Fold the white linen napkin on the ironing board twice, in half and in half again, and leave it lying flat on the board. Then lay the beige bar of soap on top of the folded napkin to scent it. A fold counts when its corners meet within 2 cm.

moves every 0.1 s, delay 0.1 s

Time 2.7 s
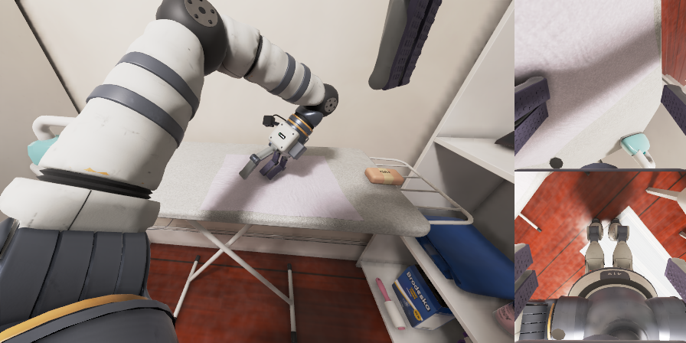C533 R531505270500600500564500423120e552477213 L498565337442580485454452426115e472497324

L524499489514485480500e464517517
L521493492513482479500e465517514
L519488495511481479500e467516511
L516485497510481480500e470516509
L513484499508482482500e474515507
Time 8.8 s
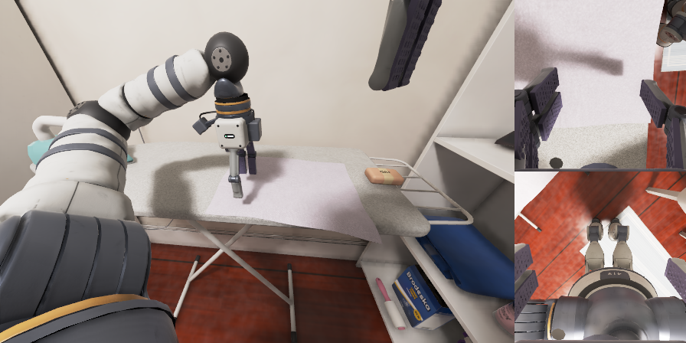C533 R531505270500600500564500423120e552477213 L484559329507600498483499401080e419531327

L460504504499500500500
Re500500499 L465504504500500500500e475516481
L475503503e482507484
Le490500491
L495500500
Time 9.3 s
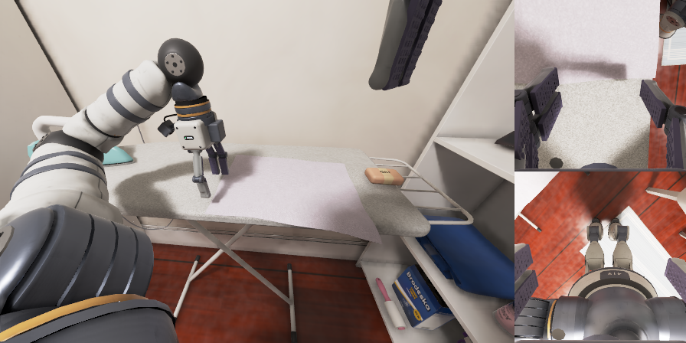C533 R531505270500600500564500423120e552477213 L470561330509600498483500401080e409539320

L500500500
hold
hold
L506512500501499504500
L510522500501499508500
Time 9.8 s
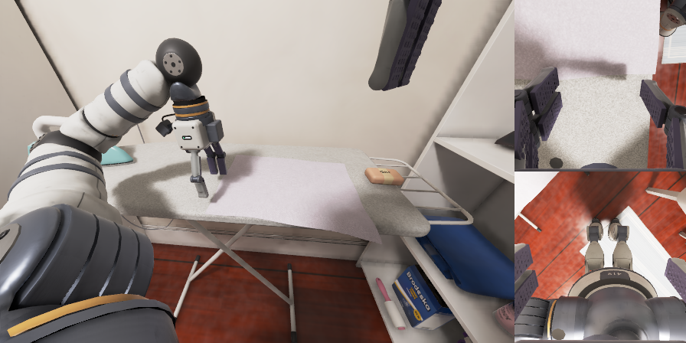C533 R531505270500600500564500423120e552477213 L470562330506600498483500401080e410539320

L509522500501500507500
L504513500501500503500
L500506500
hold
hold
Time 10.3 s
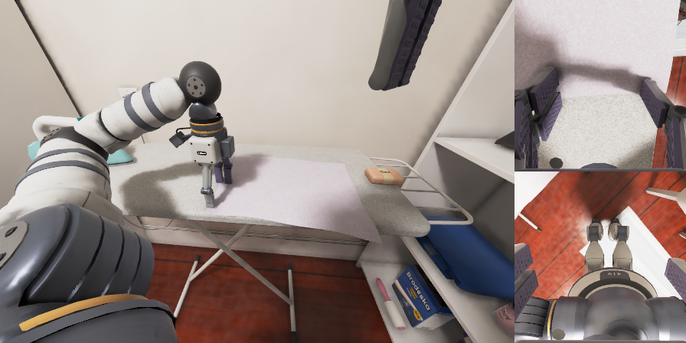C533 R531505270500600500564500423120e552477213 L473568330500600500484500401080e411538322

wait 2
L500501501500500500490
L500501503500500500490
L500502504500500500490
L500502505499500500490
L501503505499500500490
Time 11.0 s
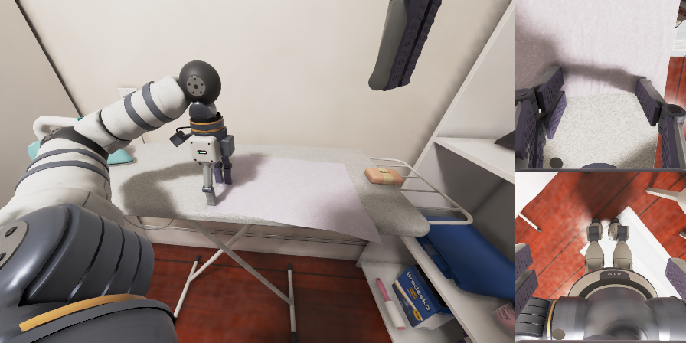C533 R531505270500600500564500423120e552477213 L473568331500600500484500401070e412538322

L501503506500500500490
L500504505500500500490
L500503505499500500490
L500504505
L500504503500500501497
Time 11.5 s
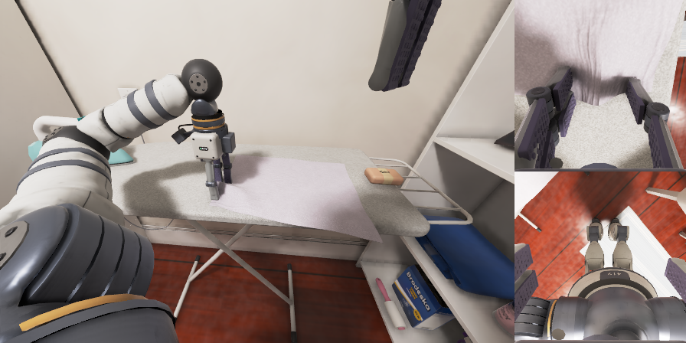C533 R531505270500600500564500423120e552477213 L473567334501600499484500401052e412537323

hold
hold
L494492502501504498508
L489484503502508497500
Re500500501 L485480503503514495500e486499488
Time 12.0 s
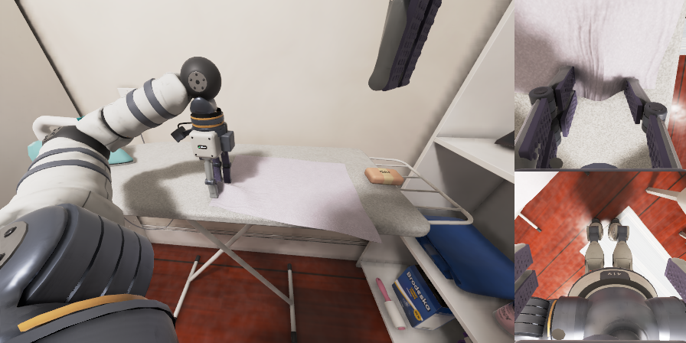C533 R531505270500600500564500423120e552477213 L471564334502600501479502402050e411538321

L484486503505522493500e478500480
L484492504508530490500
L486495503509534488500
L490497502509534488482
L495499501509535488500
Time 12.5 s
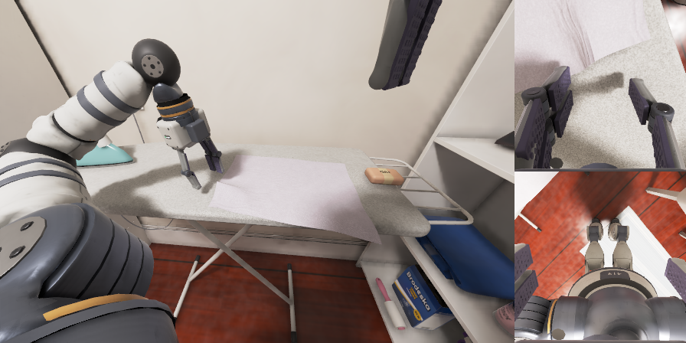C533 R531505270500600500564500423120e552477213 L464560336521597508439519423058e400541310

L499500501509535488500
L501501500509535488500
L502502499509535488500
L502504498509535487500
L502505498509535487500
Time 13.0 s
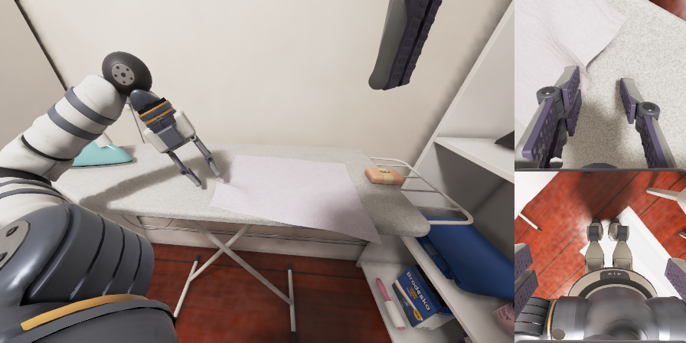C533 R531505270500600500564500423120e552477213 L465560335542591503414541468041e395547303

L503506497509535488500
L503506497508531489500
L502504498505519493500
hold
hold
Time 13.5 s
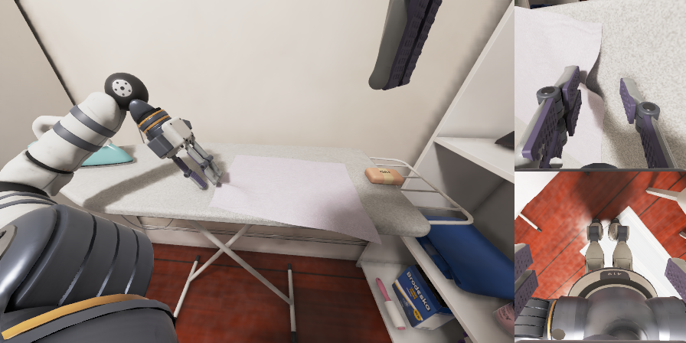C533 R531505270500600500564500423120e552477213 L466563334556582491419557513041e394552299

hold
L509500502500500501500
L517500503
L520500503
L517500501
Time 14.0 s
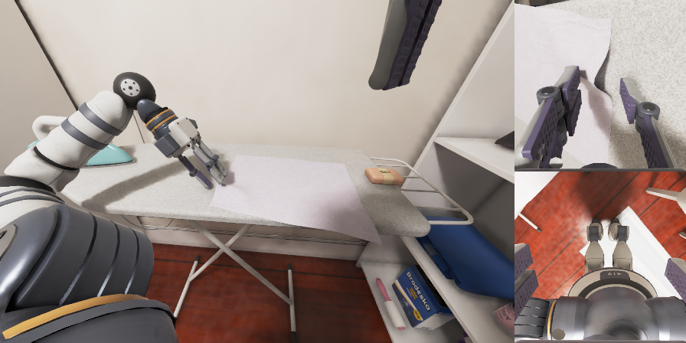C533 R531505270500600500564500423120e552477213 L471563335555583490418556514041e396550302

L514500499
L511500497
L507500497
hold
hold
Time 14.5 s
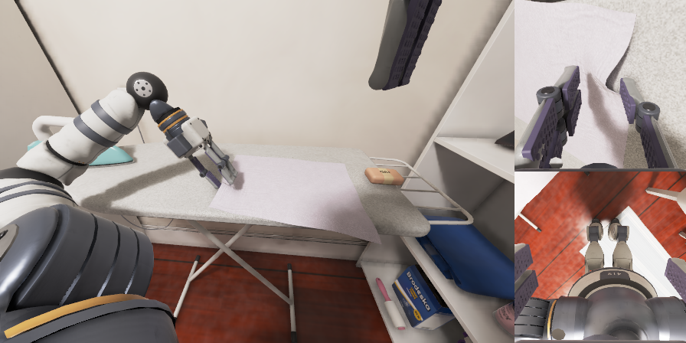C533 R531505270500600500564500423120e552477213 L475563334555583491418556514041e397549305

L500500500500500500460
hold
hold
hold
hold
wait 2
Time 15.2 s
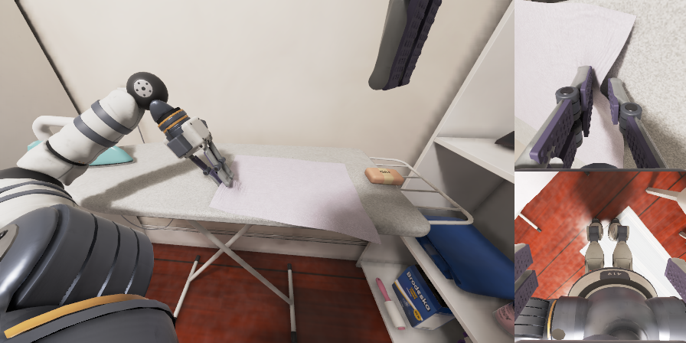C533 R531505270500600500564500423120e552477213 L475563334555583491418556514002e397549305

hold
hold
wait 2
L501498501500499500500
L506486504500493499500
L511473508500487499500
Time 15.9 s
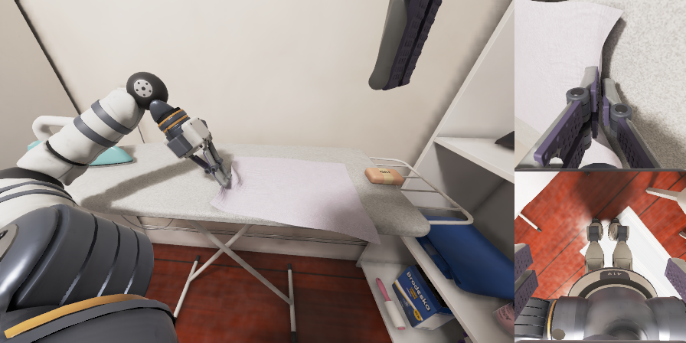C533 R531505270500600500564500423120e552477213 L476562335555583491418556513002e398549306

L515470508500483500500
L516475506500482501500
L518481502500481503500
L521484499500481504500
L524485498499485505500
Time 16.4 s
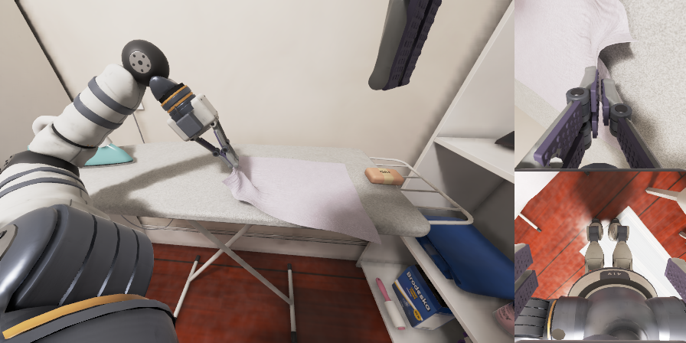C533 R531505270500600500564500423120e552477213 L482551337554584505417554491002e402544312

L526484500499490506500
L528482504498497507500
L532481506498502507500
L534485507499505507500
L534491505500507506500
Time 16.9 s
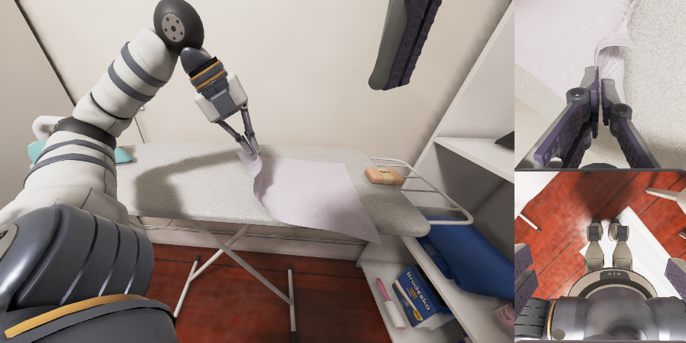C533 R531505270500600500564500423120e552477213 L495542338543590510413544479002e418533326

L535497502500508504500
L537501500500508502500
L538504497500508501500
L538505496500508501500
L538507495500510501500
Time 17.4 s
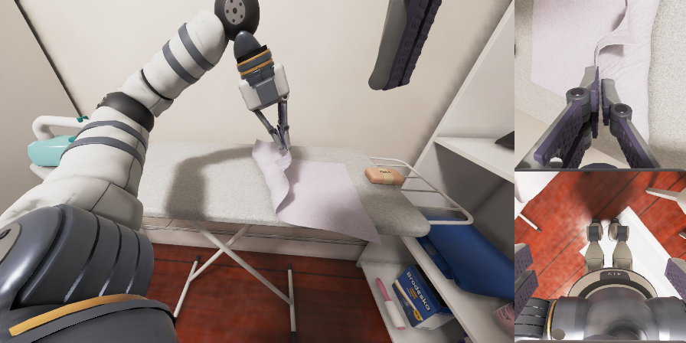C533 R531505270500600500564500423120e552477213 L515541339537593503408537491002e438524334

L538507495501511499500
L539508495501512498500
L539510496500513497500
L537512494500514496500e526505505
L533514491500513496500
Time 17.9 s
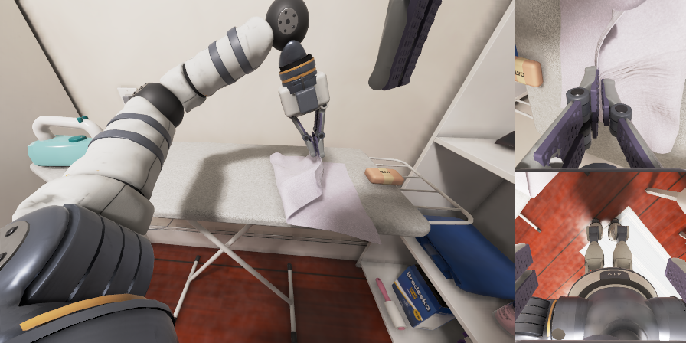C533 R531505270500600500564500423120e552477213 L534545336537593496408537509002e453522336

L526515486500511494500
L521517482499508492500
L515520478498506491500
L512523476497504490500
L508527472497504490500
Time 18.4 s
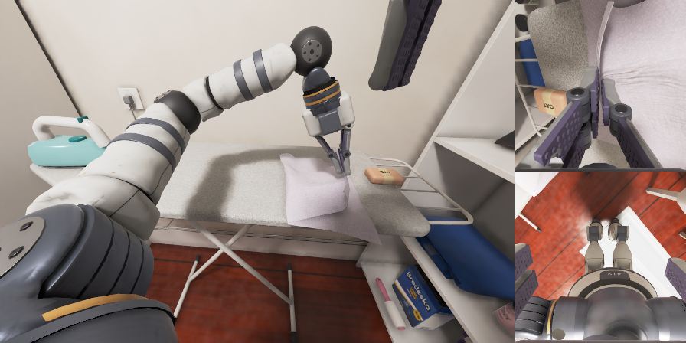C533 R531505270500600500564500423120e552477213 L545553328546588489414547521002e455527338

L504527471497504490500
L500518480
L499508491499502497500
hold
hold
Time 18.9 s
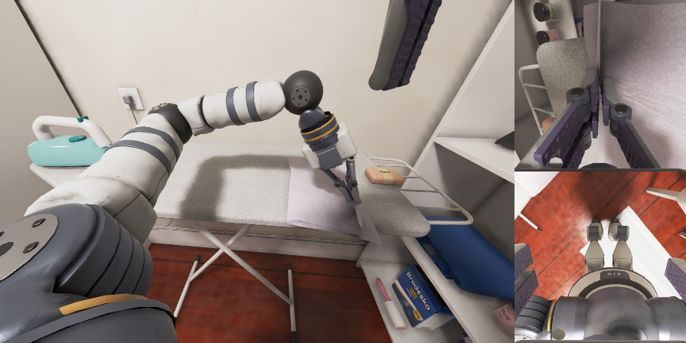C533 R531505270500600500564500423120e552477213 L547561319554582485421557523002e451531338

hold
hold
hold
L503498499500500500528
L506495498
L509493497
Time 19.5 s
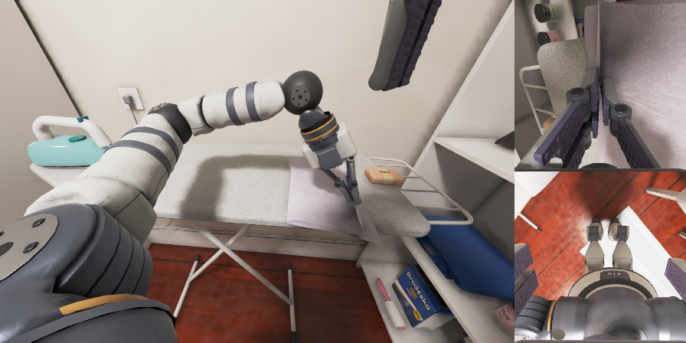C533 R531505270500600500564500423120e552477213 L548561319554583484421557523002e452531338

L512493497
L515495497e516501501
L519497497e521500500
L520498497
L519496497
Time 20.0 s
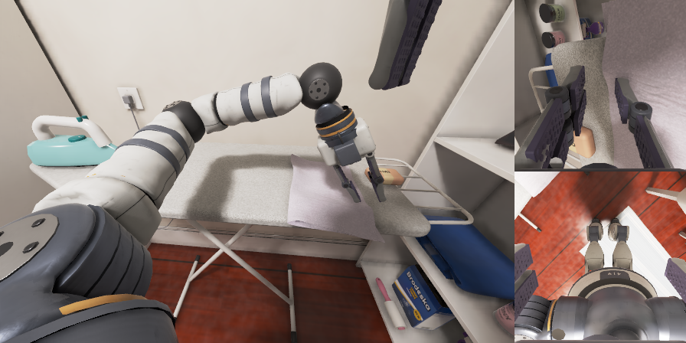C533 R531505270500600500564500423120e552478213 L554559317554583484421556523030e458530338

L513491497
L505480499
L490467502
L478462504
L481472503
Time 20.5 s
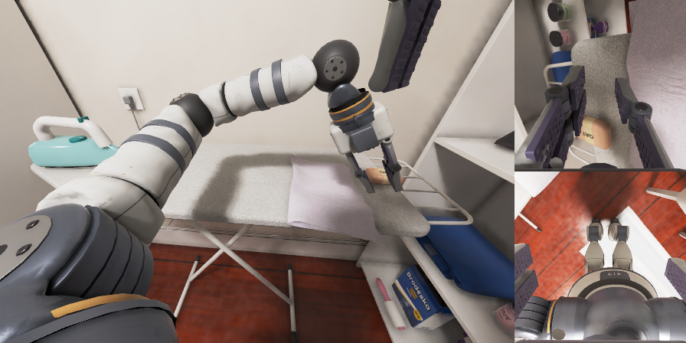C533 R531506270500600500564500423120e552477213 L555548317555582485421557523030e461525337

L491489501
L499499500
hold
hold
R516503480500500500460 L498501495500487500540
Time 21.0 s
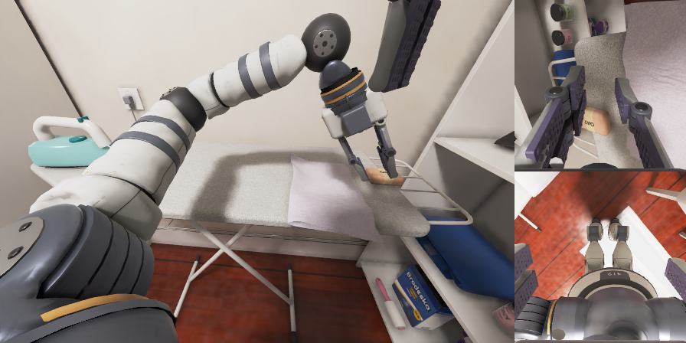C533 R531506270500600500564500423120e552477213 L553545318554582484421557523030e460524337

R533506460500500500460 L496502490500474500540e498493499
R544508447500500500460 L495502486500466500540e502491498
R545508446500500500460 L494502486500464500540
R544508447499500500460e537513447 L494504488499464500532
R542507450499500500460e531516452 L494505487499464500500
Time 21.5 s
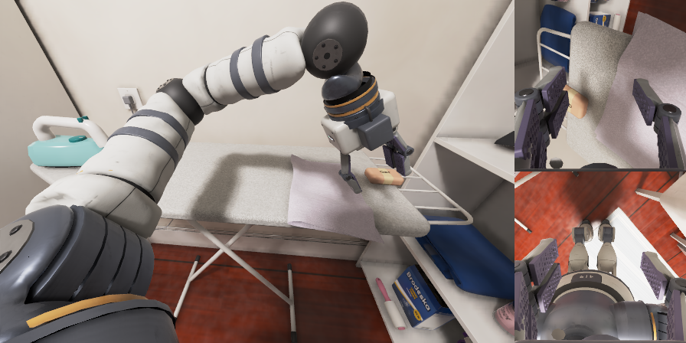C533 R549509248500600501564501423080e570479189 L550546312555582513420557481075e462518335

R528505466499500500460 L494506486499464500500
R512502485499500500460 L493506486500465500500
R501500498499500500465 L492509487500465500500e536479484
R500500501 L493511487499465500500
L494514486499464501500e537478477
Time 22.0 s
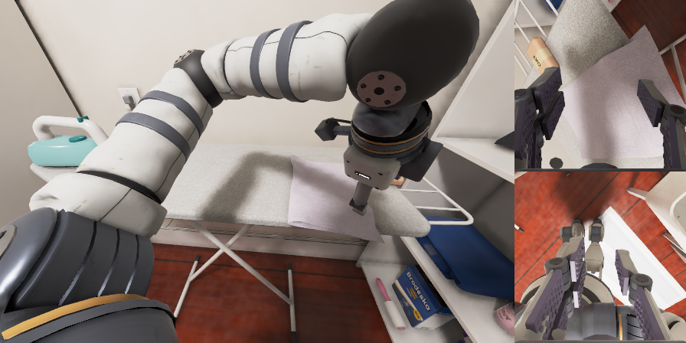C533 R557510239499600501564501423030e575482181 L547549305539582542445557439075e477508329

L493515486499464501500e534472471
L492517486500465500500e532475469
L493516486500467500500e529479470
L496512491500478500500
L498504496
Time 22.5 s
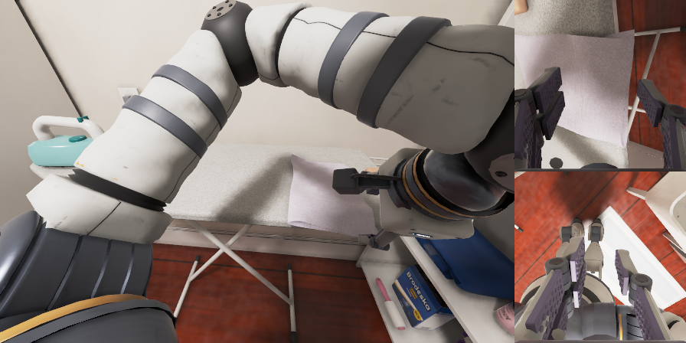C533 R557510239499600500564501423030e575482181 L544557299511582556484557419075e492498316

hold
hold
hold
L501514501503500499500
L501526502507500499500
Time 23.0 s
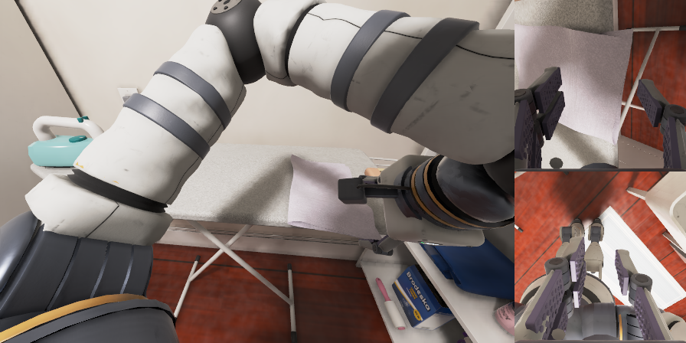C533 R557511239499600501564501423030e575482181 L544559299511582557486558420075e493498315

L502529503510501499500
L502521504509501498500
L502514508
L502509513
R500500500 L503505520500500500500e493508511
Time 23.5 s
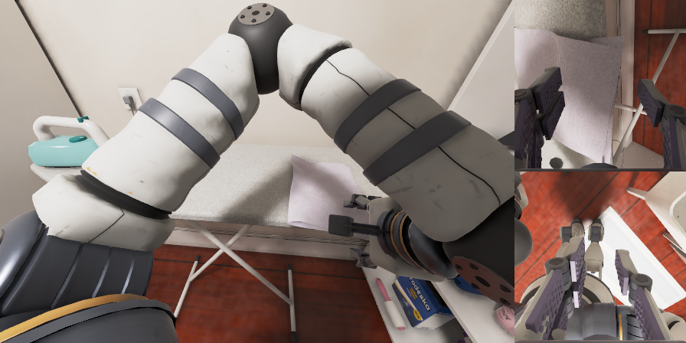C533 R557511239499600501564501423030e575482181 L545569303513574566487567427075e498501314

L504502521500500500460e491507512
L502497512
L500491499
L498487491
L498488490
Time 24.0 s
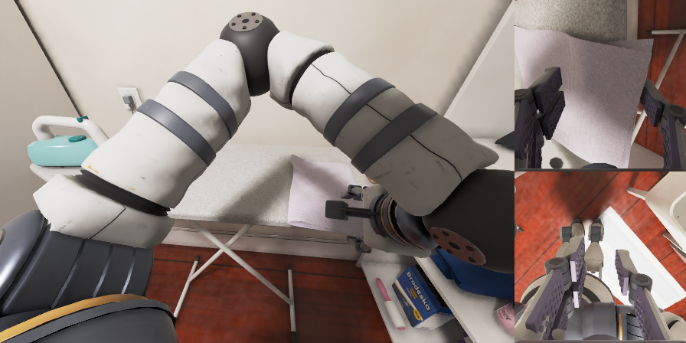C533 R557510239499600501564501423030e575482181 L545566306513574566487567427060e495500316

L499492494
hold
hold
L500500500500500500465
hold
hold
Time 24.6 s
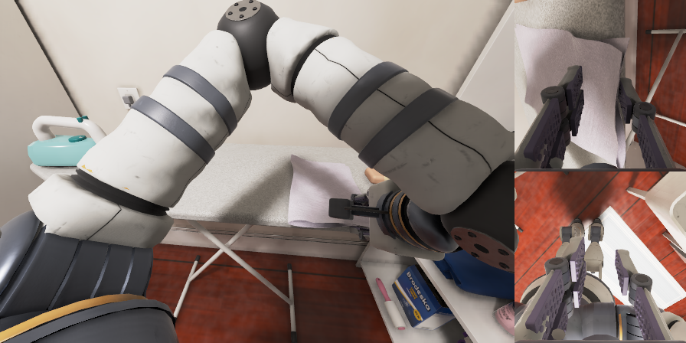C533 R557510239499600501564501423030e575482181 L545564304513574566487567427034e495499314

hold
hold
hold
hold
hold
